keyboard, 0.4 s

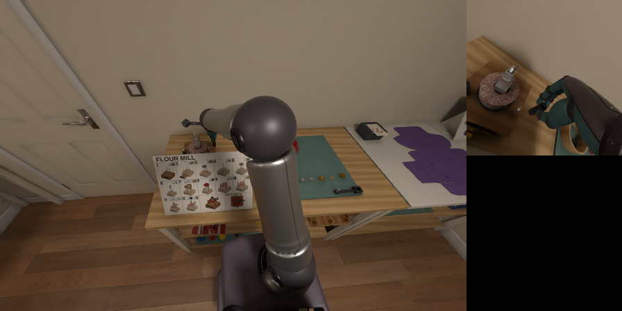R -101 545 581, 0 100 3, -3 -3 100, 8, tips 15 34 124, 25 56 126, 6 58 125, -10 43 56, -22 42 51. Base. Camera 759, 0 76 65, 100 0 0

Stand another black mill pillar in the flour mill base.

> a15 r3 s2 x8 index -1 -1 -1
